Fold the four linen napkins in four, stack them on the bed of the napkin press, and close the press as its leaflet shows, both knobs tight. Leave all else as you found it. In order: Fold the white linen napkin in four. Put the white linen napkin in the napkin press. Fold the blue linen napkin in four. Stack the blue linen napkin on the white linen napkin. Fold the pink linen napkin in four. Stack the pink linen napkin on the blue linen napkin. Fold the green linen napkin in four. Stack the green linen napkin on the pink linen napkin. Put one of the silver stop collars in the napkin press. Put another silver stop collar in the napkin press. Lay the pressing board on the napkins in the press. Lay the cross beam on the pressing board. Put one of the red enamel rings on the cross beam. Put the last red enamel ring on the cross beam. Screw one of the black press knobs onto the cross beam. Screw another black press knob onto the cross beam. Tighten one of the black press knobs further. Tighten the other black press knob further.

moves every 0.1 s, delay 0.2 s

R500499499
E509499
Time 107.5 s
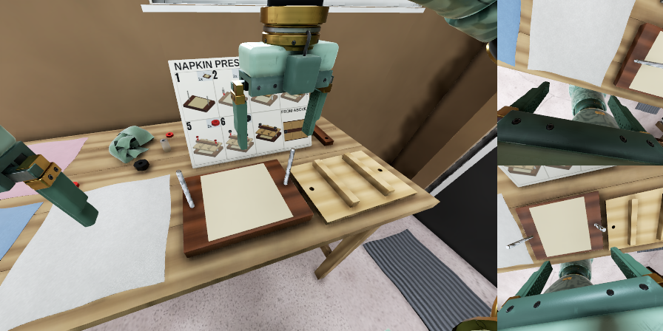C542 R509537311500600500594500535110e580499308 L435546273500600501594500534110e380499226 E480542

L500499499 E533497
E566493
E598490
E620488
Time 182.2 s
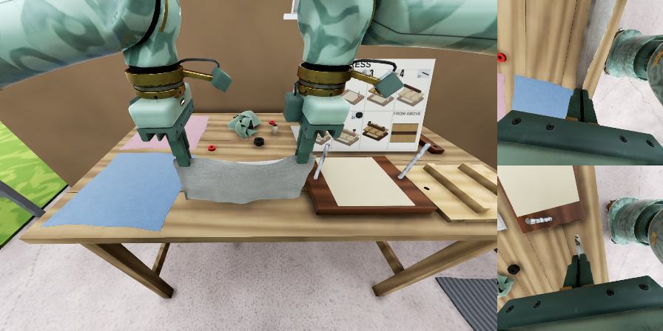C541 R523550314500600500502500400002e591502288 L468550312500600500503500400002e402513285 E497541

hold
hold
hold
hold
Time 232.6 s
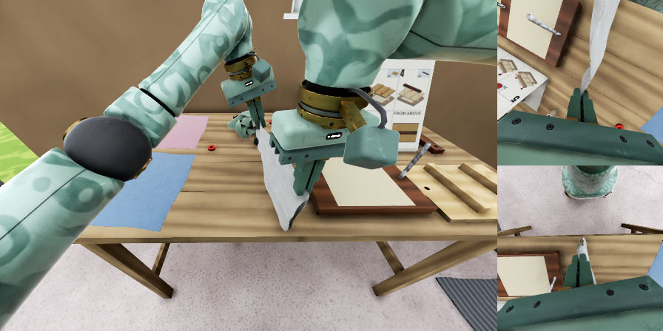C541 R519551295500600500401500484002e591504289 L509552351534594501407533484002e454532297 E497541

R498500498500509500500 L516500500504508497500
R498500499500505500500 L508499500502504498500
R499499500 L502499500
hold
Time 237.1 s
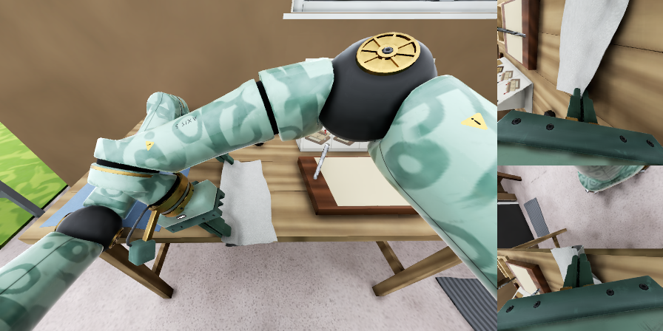C541 R486582292551586500414551499002e527512293 L485582349564577501423564499002e424573289 E497541

hold
Le492495500
L501499499e481487501
Le475481502
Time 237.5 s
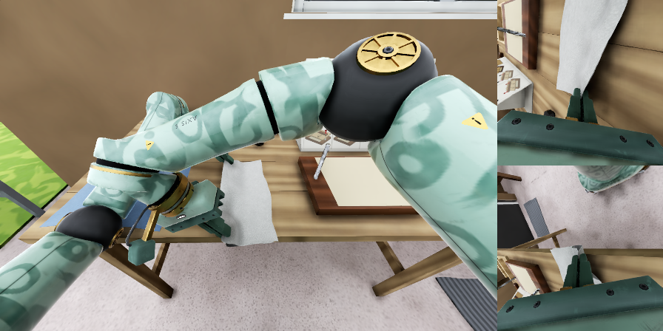C541 R486582292551586500414551499002e527512293 L484582349564577501423564499002e422572289 E497541

Le476478502
Le478475501
L500499499e480473501
Le483473501
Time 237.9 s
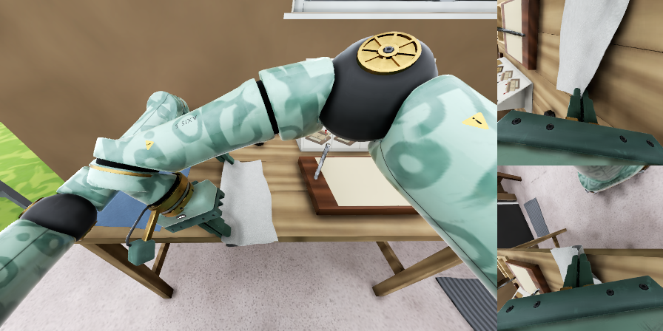C541 R486582292551586500414551499002e527512293 L485582349564577501423564499002e412562290 E497541

Le486472501
L500499499e489471501
Le491470501
Le494470501
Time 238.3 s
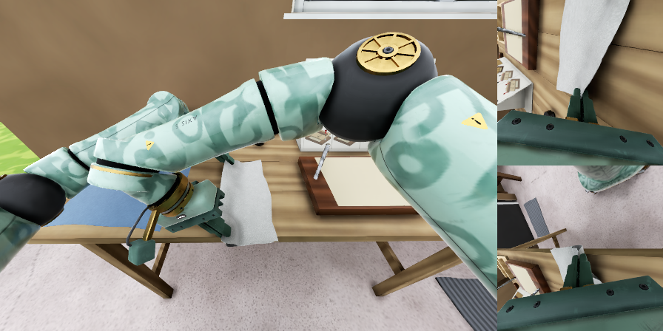C541 R486582292551586500414551499002e527512293 L485582349564577501423564499002e407553290 E497541

Le497471500
Le500471500
L499499499499500500500e502471499
L500500499e504473499
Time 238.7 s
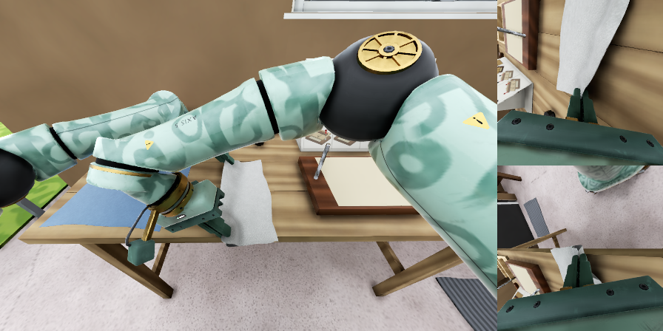C541 R486582292551586500414551499002e527512293 L485582349564577501423564499002e405537291 E497541

Le506474499
L500500499500500500500e507478500
Le504486499
L500499499
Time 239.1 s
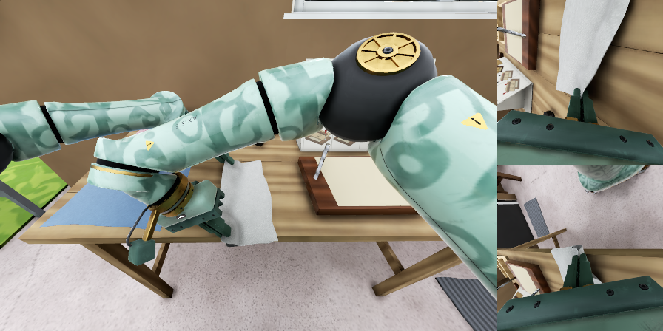C541 R486582292551586500414551499002e527512293 L485582349564577501423564499002e407525291 E497541

hold
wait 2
R498501498500501500500 L499501498
R495503497 L498503497500501501500
R493503496500501499500 L498504496500502501500e497507500
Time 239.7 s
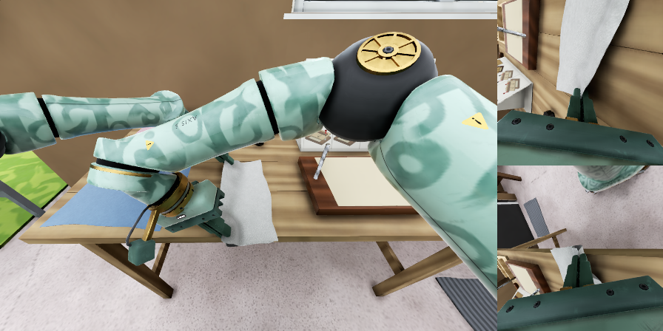C541 R486582292551586500414551499002e526512293 L484582349564577501423564499002e407524291 E497541

R493503496 L499504496500503502500e498508500
R493503496500502500500 L499504496e498506500
R494503496 L499503496500502501500e498505500
Le498503499
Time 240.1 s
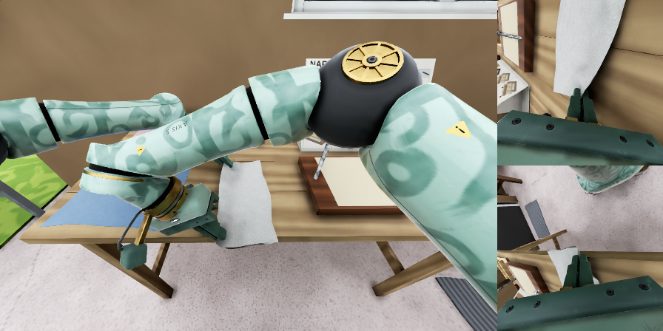C541 R483584291552586499414552501002e523514292 L484584348562578499422563501002e407527291 E497541

L500500499
hold
hold
hold
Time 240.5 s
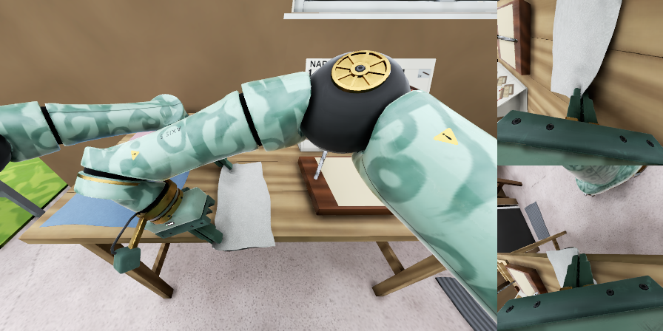C541 R481585290551586498414551502002e522514291 L483585347562579498422562502002e406528291 E497541

R500499499501500500510 L500499499501500500510
R500499499501500500512 L500498499501500500512e498503500
R500498499500500501500 L500497500e498505500
R499498500500500502509 L499497500500500501509e499504500
R499497500 L499496499e498503499
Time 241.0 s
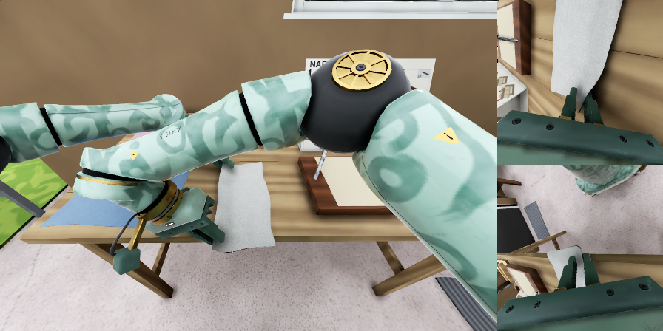C541 R481584290551586499414551502014e523514292 L483584347562578499422562502014e406529291 E497541

R498495499501501502504 L498495499500500501504e498502499
R494493499501501507500 L493494499500499504500e498498499
R489490499501501512504 L489492499499498508504e499493499
R489487498501502514500 L486488498499497511500e500490499
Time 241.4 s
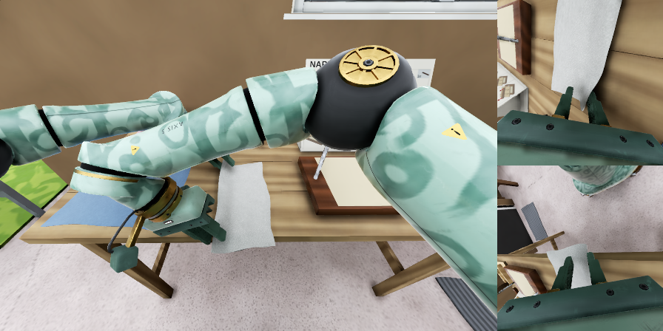C541 R480583290546589499411546503027e525513292 L482583347559581499419559502027e405529290 E497541

R492485499501502514500 L485486498499497513500e502486498
R495483500501503513500 L488482497498496514500e508479499
R498482500501504511504 L492480496498494515504
R500482500501505510500 L493479495498494515500
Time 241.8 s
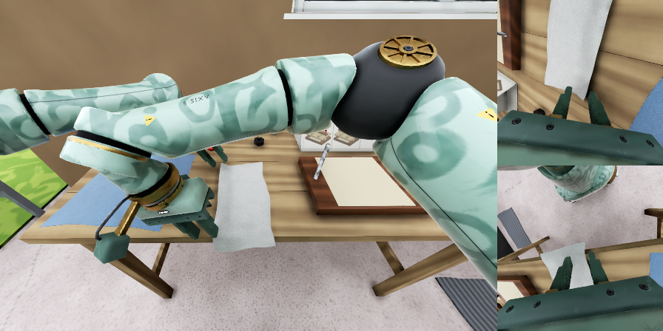C541 R476576290526597499404526507031e533512296 L476576346543590500410543496031e406522290 E497541

R501483500502505510500 L493479494498494514500
R501485501502506508500 L494482493498492512500
R502487501501507506503 L494486493498491510500
R504489501500509504500 L493488492498490507500
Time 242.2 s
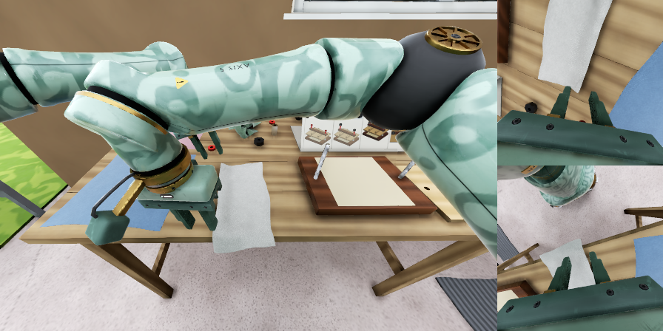C541 R476569290511599500402511516035e542511298 L472568344523597501404523484035e411511289 E497541

R508490501500510502500 L493488491498488505504e497490494
R512489502501510501500 L493488491499488504500e496491494
R515489502501510501500 L493489490499488504503e496490493
R519490502500511502500 L494490488498487503500e497487492
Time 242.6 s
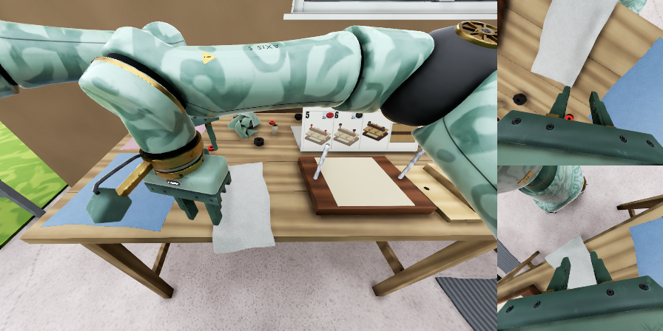C541 R479564292507600500405506530038e548510299 L469563340515599502407515467039e412506286 E497541

R522491503500511502503 L494490487498487503500e497486491
R526491503501510501500 L494490486499488504500e496489492
R528492503501510501504 L493492486499488504500e495495495
R531493504500510501500 L494493486499488504503
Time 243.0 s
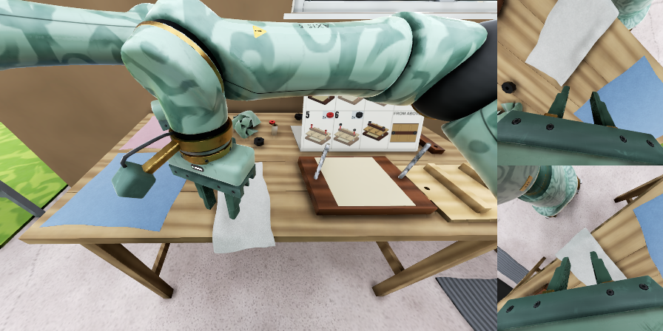C541 R489560293504600500411503545038e559509299 L466559335509600502415509449040e410501283 E497541

R533494504500511501505 L494495485498487504500
R536495503501511501500 L494494483498487504500e496491492
R536497503500510501500 L494496482499488504500e495496495
R530498504500508501500 L495498486499491503500e495498496
